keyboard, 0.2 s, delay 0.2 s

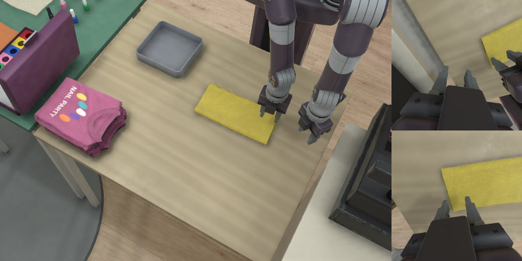R 249 1232 733, 0 100 0, -90 0 43, 40. L 343 1155 619, 0 100 1, -43 -1 90, 41. Base. Camera 1300, 0 88 48, 100 0 0

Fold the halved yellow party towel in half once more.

R> a1 f14
